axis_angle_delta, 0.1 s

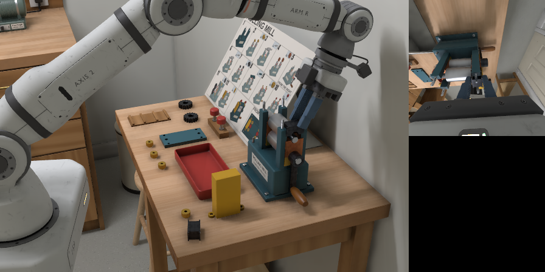R 643 151 1044, -41 -11 -90, 27 -96 0, 26. Base. Camera 396 -794 1551, 4 87 -49, 100 -6 -3

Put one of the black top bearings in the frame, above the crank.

position: 0.0 0.0 -0.5; gripper: 0.0
base: 0.0 0.0 0.0
